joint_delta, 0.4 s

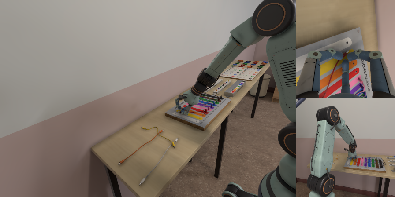R joints 18 5 123 61 22 -24, 479 -78 37, 50 13 -85, 63 -74 25, 11, tips 0 -15 130, 11 7 129, -12 6 129. Torso joints 87. Base. Camera 53 584 495, 66 -62 -42, -72 -69 -9

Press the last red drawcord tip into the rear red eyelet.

R498513503538491461508t500498502i504502503m496502503 B500500500
